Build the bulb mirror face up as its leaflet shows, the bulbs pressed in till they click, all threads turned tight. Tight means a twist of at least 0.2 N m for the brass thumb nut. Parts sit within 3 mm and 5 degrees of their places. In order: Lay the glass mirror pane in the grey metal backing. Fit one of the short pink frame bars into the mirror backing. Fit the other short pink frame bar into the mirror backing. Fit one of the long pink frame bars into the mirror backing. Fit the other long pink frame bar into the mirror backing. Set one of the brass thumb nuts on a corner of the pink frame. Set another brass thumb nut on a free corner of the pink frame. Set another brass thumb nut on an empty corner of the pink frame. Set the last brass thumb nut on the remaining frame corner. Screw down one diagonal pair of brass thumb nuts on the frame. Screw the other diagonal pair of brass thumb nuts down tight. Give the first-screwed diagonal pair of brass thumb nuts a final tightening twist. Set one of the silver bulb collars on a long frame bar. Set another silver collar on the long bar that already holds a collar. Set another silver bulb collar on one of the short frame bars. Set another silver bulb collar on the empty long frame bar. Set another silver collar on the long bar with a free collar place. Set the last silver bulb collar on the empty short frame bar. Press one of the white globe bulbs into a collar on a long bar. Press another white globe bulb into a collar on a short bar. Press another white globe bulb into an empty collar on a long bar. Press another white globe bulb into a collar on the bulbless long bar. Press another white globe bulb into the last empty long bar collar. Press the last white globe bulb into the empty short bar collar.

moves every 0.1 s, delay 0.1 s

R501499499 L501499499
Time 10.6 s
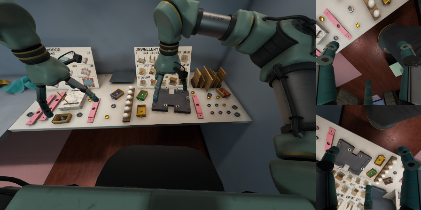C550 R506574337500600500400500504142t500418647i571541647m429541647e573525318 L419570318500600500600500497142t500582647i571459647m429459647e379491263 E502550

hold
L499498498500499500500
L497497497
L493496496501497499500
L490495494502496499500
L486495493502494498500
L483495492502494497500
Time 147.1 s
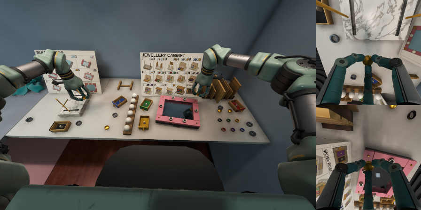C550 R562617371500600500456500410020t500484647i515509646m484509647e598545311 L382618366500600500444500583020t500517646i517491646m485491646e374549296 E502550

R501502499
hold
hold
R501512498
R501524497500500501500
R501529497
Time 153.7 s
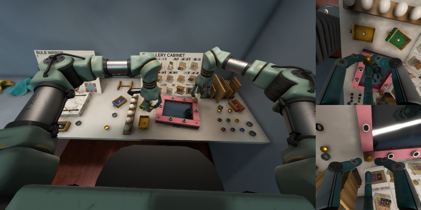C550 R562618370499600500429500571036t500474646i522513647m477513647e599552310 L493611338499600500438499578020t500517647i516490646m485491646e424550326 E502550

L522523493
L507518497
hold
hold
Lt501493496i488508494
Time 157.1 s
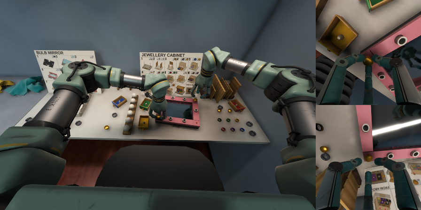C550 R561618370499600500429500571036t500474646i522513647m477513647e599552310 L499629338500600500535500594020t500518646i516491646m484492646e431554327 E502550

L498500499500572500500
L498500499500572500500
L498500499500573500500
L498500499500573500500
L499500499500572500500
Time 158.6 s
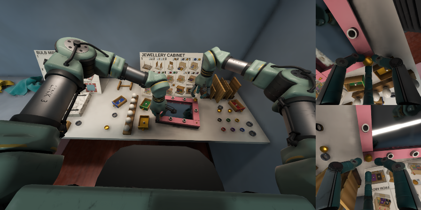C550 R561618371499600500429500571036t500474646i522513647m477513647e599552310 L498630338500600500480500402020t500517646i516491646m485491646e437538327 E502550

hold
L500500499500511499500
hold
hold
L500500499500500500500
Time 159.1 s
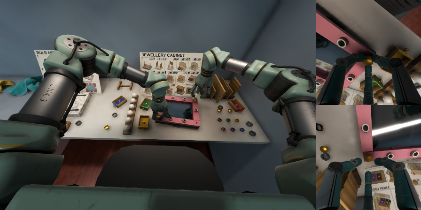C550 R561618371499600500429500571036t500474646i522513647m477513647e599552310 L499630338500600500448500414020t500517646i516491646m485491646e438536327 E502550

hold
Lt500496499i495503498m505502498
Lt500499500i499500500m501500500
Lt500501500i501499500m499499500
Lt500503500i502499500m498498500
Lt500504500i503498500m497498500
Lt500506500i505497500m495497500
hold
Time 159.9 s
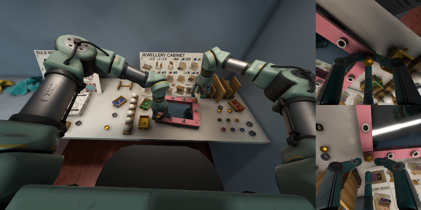C550 R561618370499600500429500571036t500474646i522513647m477513647e599552310 L499630338500600500448500415026t500521647i518490646m482490646e438536326 E502550

hold
hold
hold
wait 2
R499478498 L499489499
R499458498 L499478499
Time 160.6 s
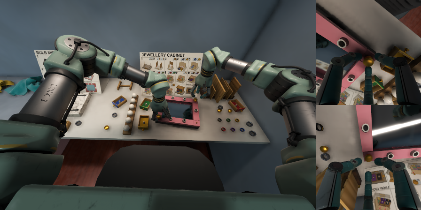C550 R561617370499600500429500571036t500474646i522513647m477513647e599552310 L499630337500600500448500414035t500525647i523487646m478487646e438536326 E502550

R499439499 L499462499500499500500
R499437498 L499451498500497500500
R499452498 L499444498500495500500
L499442498500494500500
L499441499500493500500
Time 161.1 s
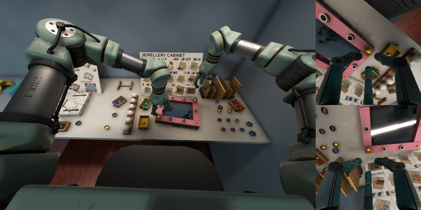C550 R562597370499600500429499571036t500474646i522513647m477513647e599540310 L499612338500600500452500412035t500525647i523487646m478487646e435524324 E502550

R499497499 L499444499500493500500
L499459499
hold
hold
L499497499
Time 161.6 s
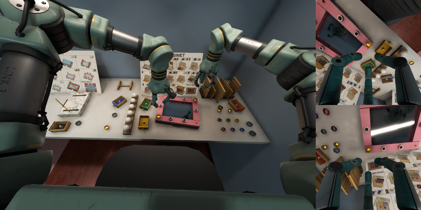C550 R562597370499600500429500571036t500474646i522513647m477513647e598540310 L499597337500600500457500410035t500525647i523487646m478487646e434515320 E502550

hold
hold
B500499504
B502496515
B503492532
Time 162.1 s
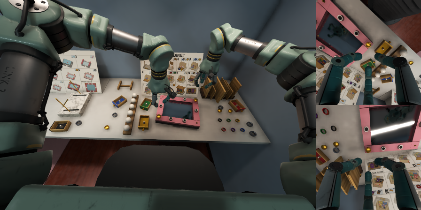C550 R562597370499600500429500571036t500474646i522513647m477513647e599540310 L499597338500600500457500410035t500525647i523487646m478487646e434515320 E502550

B505489549
B507486562
B508484570
B508484573
B508484571
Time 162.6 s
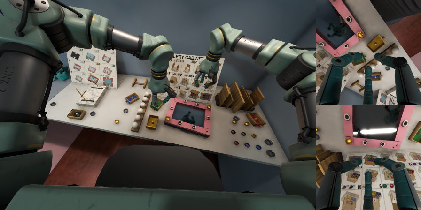C550 R561597370499600500429500571036t500474646i522513647m477513647e600540307 L499597338500600500457500409035t500525647i523487646m478487646e435515321 E502550

B507486564
B506488553
B504492537
B502495520
B500497512
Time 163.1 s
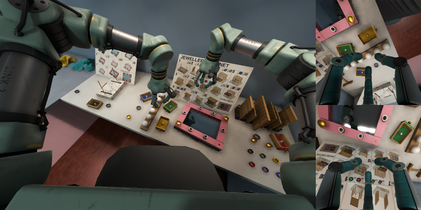C550 R561597370500600500429500571036t500474646i522513647m477513647e599539308 L499597337500600500457500410035t500525647i523487646m478487646e434515320 E502550

B500495519
B500491535
B501487551
B501484563
B501482571
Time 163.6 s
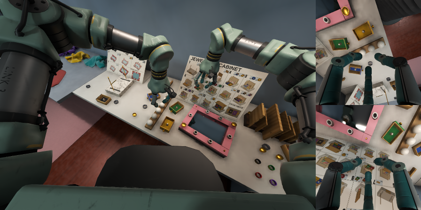C550 R562597371499600500429500571036t500474646i522513647m477513647e599540310 L499597338500600500457500410035t500525647i523487646m478487646e434515320 E502550

B501482573
B502483570
B501485562
B501487550
B500491534
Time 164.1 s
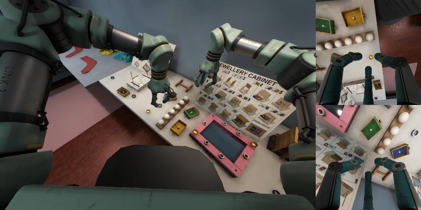C550 R561597370499600500429500571036t500474646i522513647m477513647e599540308 L499597337500600500457500410035t500525647i523487646m478487646e435515321 E502550

B500496516
hold
hold
hold
hold
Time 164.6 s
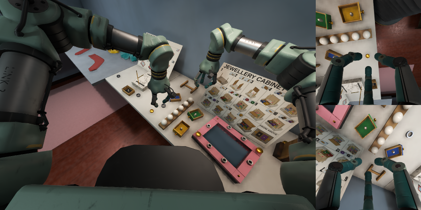C550 R562597370500600500429500571036t500474646i522513647m477513647e599540310 L499597338500600500457500410035t500525647i523487646m478487646e434515320 E502550

hold
R500476498
R501455497
R510439492500498500500
R521441484500495500500t500496500i504503500m496503500
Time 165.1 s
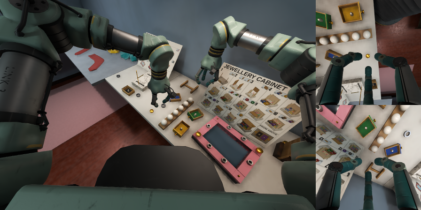C550 R562589370499600500429499571036t500474646i522513647m477513647e598536309 L499597337500600500457500409035t500525647i523487646m478487646e434515320 E502550

R538454475499493501500i505503500
R549469469499491501500t500496500
R557484465498490501500
R560493463499490501500
R560497462498490501500
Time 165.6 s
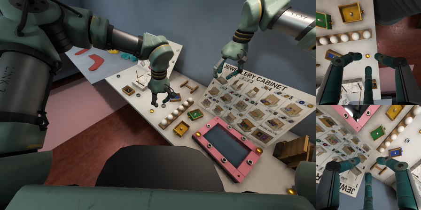C550 R581574359498600499421499562046t500469646i527516647m473516647e612526296 L499597338500600500457500410035t500525647i523487646m478487646e434515320 E502550

R560498462499490501500
R560498462498490501500
R560498462498490501500
R560498462498490501500
R560499462498490501500
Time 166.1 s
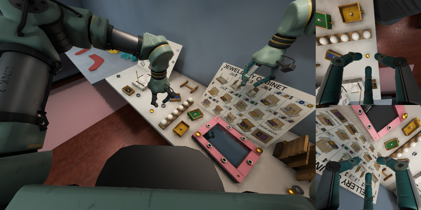C550 R605574344496600497413499550046t500469646i527516647m473516647e626527278 L498597338500600500457500410035t500525647i523487646m478487646e433515320 E502550

R560499462499490501500
R560499462499490501500
R560498462499489501500
R560498462498489500500
R560498463498489500500
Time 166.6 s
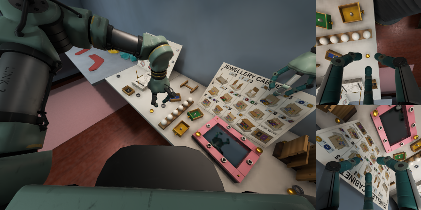C550 R630574329495600495407497537046t500469646i527516647m473516647e634530263 L498597338500600500457500410035t500525647i523487646m478487646e433515320 E502550

R560499463498490500500
R560499463498490500500
R560499462498490500500
R560500462498490500500
R559503462498490500500
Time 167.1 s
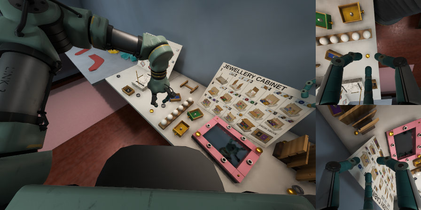C550 R654575315495600492403497524046t500469646i527516647m473516647e638531253 L498597338500600500457500410035t500525647i523487646m478487646e433515320 E502550

R556511464498489500500
R550521467498490500500
R535534477499492499500
R519545487
R506551494
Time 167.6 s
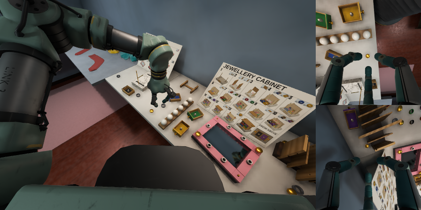C550 R672582304495599489401497513046t500469646i527516647m473516647e639534250 L498597338500600500457500410035t500525647i523487646m478487646e433515321 E502550

R500552498
R498545498
R498535498
R498520498
R498509499
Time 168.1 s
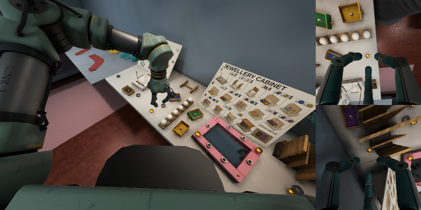C550 R673602303496599489401498512046t500469646i527516647m473516647e640544248 L498597338500600500457500410035t500525647i523487646m478487646e433515321 E502550

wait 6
R498497498
hold
hold
hold
E498500
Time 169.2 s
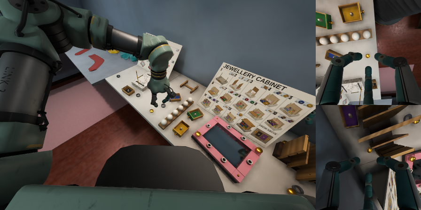C550 R673603303496599489401498512046t500469646i527516647m473516647e640544247 L498597338500600500457500410035t500525647i523487646m478487646e433515321 E502550

E483499
E455496
E420493
E388490
E365488
E356488
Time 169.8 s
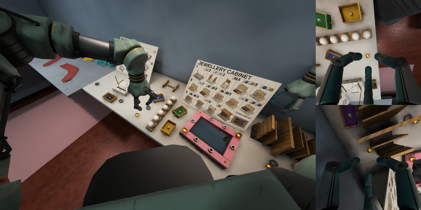C549 R649603345499599489401498486046t500469646i527516647m473516647e632544283 L471597334500600500482500402035t500525647i523487646m478487646e412516301 E487549

E362488
E383490
E416493
hold
hold
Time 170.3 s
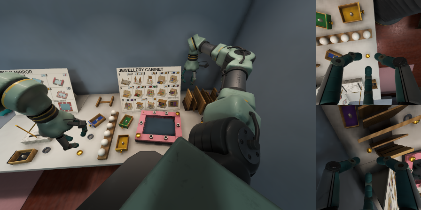C546 R547605413506599491430498428046t500469646i527516647m473516647e571545354 L413598296500600500546500411035t500525647i523487646m478487646e387517234 E449545

hold
hold
hold
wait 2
R498501500500496501500t500492500i507504500m493504500
R495504502500492502500t500484500i514508500m486508500
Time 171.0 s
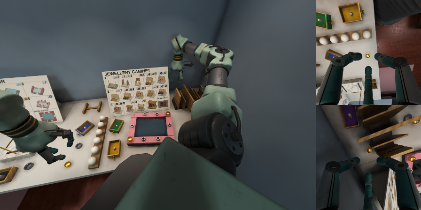C545 R533605417507599491436498423046t500469646i527516647m473516647e562546359 L408599289500600500552500415035t500525647i523487646m478487646e387517225 E445545

R493506504501488503500t500477500i520512500m480512500
R492507505501486504500t500475500i523513500m477513500
R493507505502486504500t500482500m482510500
R493508505502486504500t500490500i510506499
R493508505502486504500m496502499
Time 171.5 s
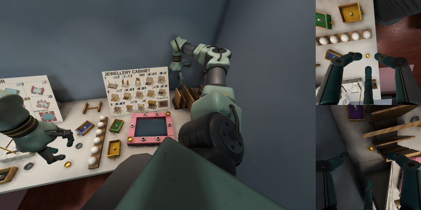C545 R530608419504600492448496415105t500439647i552530647m448530647e560546360 L408599289500600500552500415035t500525647i523487646m478487646e387517225 E445545

R493509504501487504500
R494511502501491503500
R495514500
R496516499
R497518498
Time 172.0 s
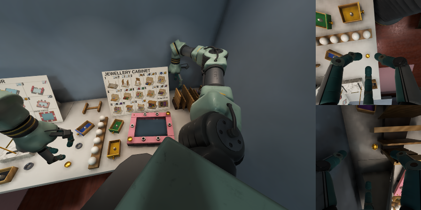C545 R528612421501600494462495408114t500435647i556533646m444532646e558547361 L408599289500600500552500415035t500525647i523487646m478487646e387517225 E445545

R498518498
R498519498
R499520498
R500521498
R500521498
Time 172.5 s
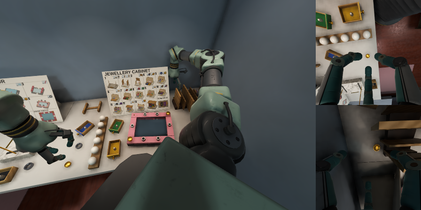C545 R526621421501600494462495408114t500435647i556533646m444532646e556549361 L408599289500600500552500415035t500525647i523487646m478487646e387517225 E445545

R500521498
R500521498
R500520498
R501514498
R501507498
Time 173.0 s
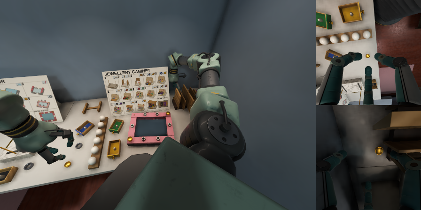C545 R526630421501600494462495408114t500435647i556533646m444532646e555552362 L408599289500600500552500415035t500525647i523487646m478487646e387517225 E445545

hold
hold
hold
R500503498
R500508498
R500512498
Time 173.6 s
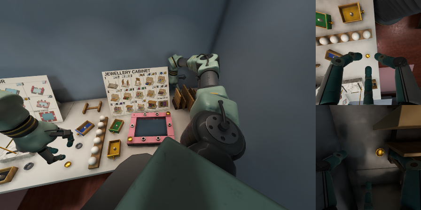C545 R526633421501600495462495408114t500435647i556533646m444532646e554553362 L408599289500600500552500415035t500525647i523487646m478487646e387517225 E445545

R500513498
R500512498
R501511498
R501510498
R501509498
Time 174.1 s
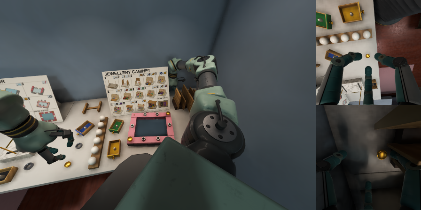C545 R526639421501600494462495408114t500435647i556533646m444532646e552555363 L408599289500600500552500415035t500525647i523487646m478487646e387517225 E445545

hold
hold
hold
hold
R500498498t500509500i492495500m508496500
Rt500513500i489494500m511494500
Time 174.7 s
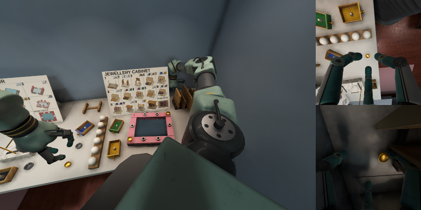C545 R526641421501600494462495408110t500437647i555531646m445532646e551556363 L408599289500600500552500415035t500525647i523487646m478487646e387517225 E445545

Ri489494500m511494500
Rt500506500i501501500m511494500
Rt500503500m509494500
Rt500503500m504497500
Rt500506500m504498500
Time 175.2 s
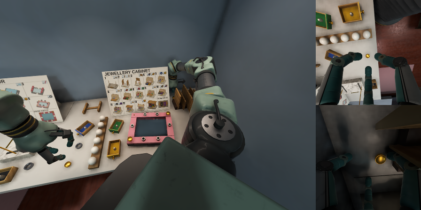C545 R526641421501600495462495408087t500449647i550529646m461523646e551556363 L408599289500600500552500415035t500525647i523487646m478487646e387517225 E445545

Rt500504500
Rt500505500m502499500
Rt500502500i497498501m502499500
Rt500505499i491495500m507496499
Rt500502500i493496500m500499500
Ri490494500m498501500
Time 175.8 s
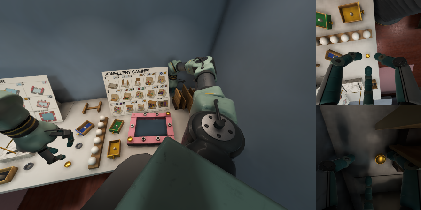C545 R526641421501600495462495408075t500457646i546527647m466520646e551556363 L408599289500600500552500415035t500525647i523487646m478487646e387517225 E445545

Rt500502500i498499500m500499500
Rt500506499i495497500m506497499
Rt500499500i496497500m499501500
hold
hold
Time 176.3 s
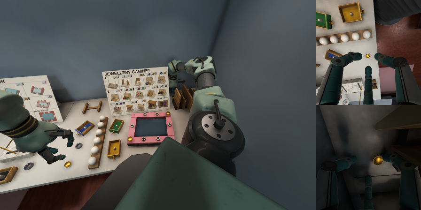C545 R526641421501600495462495408068t500459646i539523647m466520646e551556363 L408599289500600500552500415035t500525647i523487646m478487646e387517225 E445545

Rt500499500
Ri499500500
hold
R500499498501499500500
R501501498502499500500
R501501497503499500500t500508500i492496500m507496500
Rt500512500i499500500m510494500
